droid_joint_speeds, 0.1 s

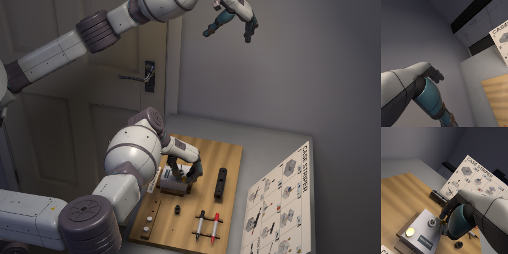R joints 143 35 -103 111 63 -83 93, 773 -57 99, 3 -2 -100, 97 -24 4, 13, tips 21 41 153, 34 75 154, 9 74 154. L joints 149 12 -67 38 53 -105 9, 939 195 477, -16 34 -93, -99 -4 15, 119, tips 21 14 152, 30 -130 154, 6 -130 154. Torso joints 294. Base. Camera 548 -1090 1157, 17 76 -63, 98 -17 6

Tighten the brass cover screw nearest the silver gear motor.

[-0.10, 0.36, 0.03, -0.03, 0.28, 1.12, -1.74, 0.87, 0.000, 0.000, 0.000, 0.000, 0.000, 0.000, 0.000, 0.000, 0.000, -0.03, 0.02, 0.00, 0.03, 0.00, 0.00, 0.02, 0.00, 0.000, 0.000, 0.000, 0.000, 0.000, 0.000, 0.000, 0.000, 0.000, 0.011, 0.000, 0.000, 0.00]
